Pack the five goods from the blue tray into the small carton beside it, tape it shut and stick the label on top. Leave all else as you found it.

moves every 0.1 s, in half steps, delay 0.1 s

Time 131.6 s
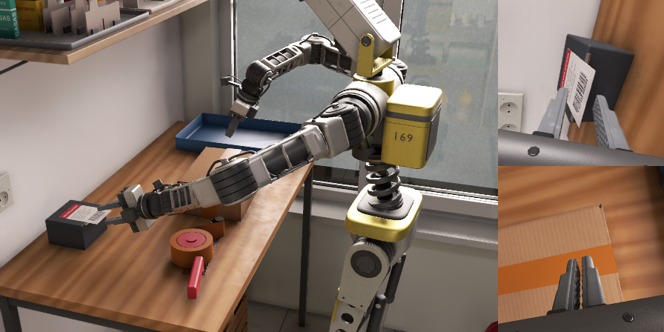C525 R483678681459591510525500597005e551624731 L403701598411534529533594490031e491644534

hold
L500500500500500500469
hold
hold
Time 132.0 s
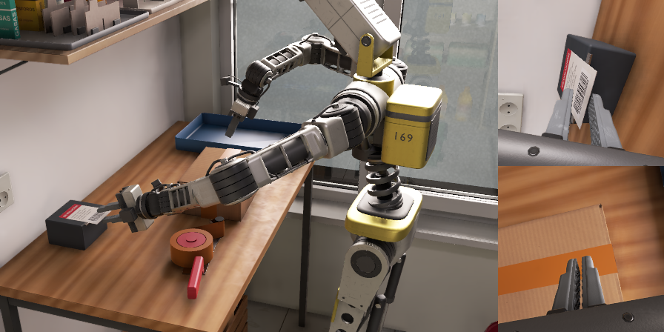C525 R483678681459591510525500597005e551624731 L402701598411534529533594490005e491644535

hold
hold
hold
L508490498
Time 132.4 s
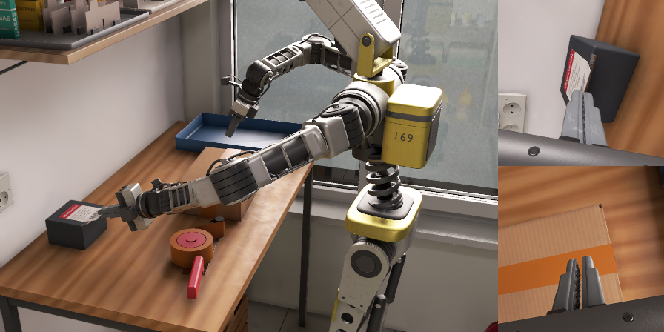C525 R483678681459591510525500597005e551624731 L402700598410533529531594490000e491644535

L515468498499502498500
L530444503501506497500
L538436509502512499500
L547452527503524498500
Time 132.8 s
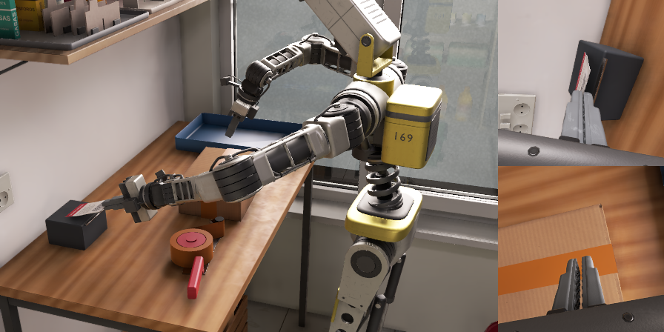C525 R484678681459591510525500597005e551624731 L406691598411534532532594489000e493641531

L557472543505534497500
L561478550505538497500
L563480550503538498500
L563480550504538500500
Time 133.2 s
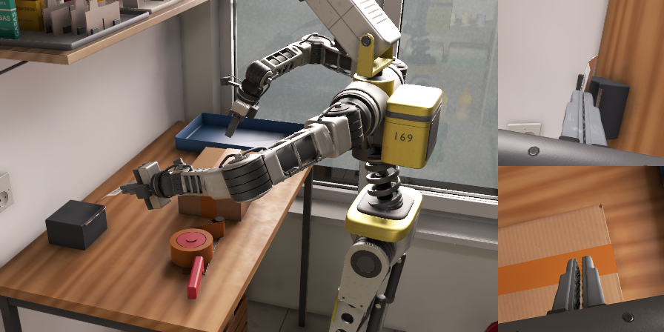C525 R483678681459591510525500597005e551624731 L418685607422534553531594484000e498637524

L565482549503538501500
L564482548500540500500
L564480548500540500500
L566482547500538500500
